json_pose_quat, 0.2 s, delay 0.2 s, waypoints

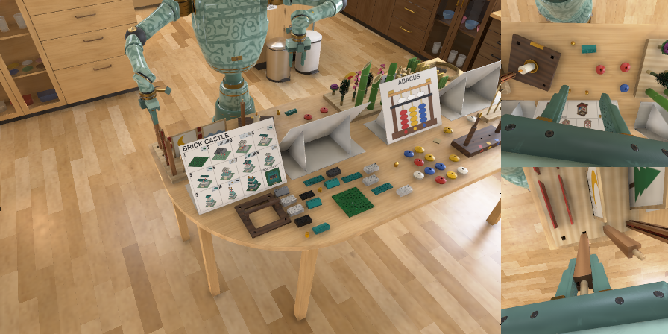R 528 -457 235, 1 0 -100, 96 26 1, 19. L 382 248 331, 0 0 -100, 1 100 0, 50. Base. Camera 1932 -338 1209, -71 16 -69, 24 97 -2
{"right": {"position": [0.528, -0.457, 0.235], "rotation": [0.002, 0.606, 0.795, 0.004], "gripper": 0.019}, "left": {"position": [0.382, 0.248, 0.331], "rotation": [0.002, -0.003, -1.000, 0.002], "gripper": 0.050}, "base": [0.000, 0.000, 0.000]}

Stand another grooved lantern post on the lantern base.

{"right": {"position": [0.524, -0.442, 0.279], "rotation": [0.001, 0.573, 0.819, 0.004], "gripper": 0.000}, "left": {"position": [0.375, 0.272, 0.330], "rotation": [0.004, -0.002, -1.000, 0.000]}}
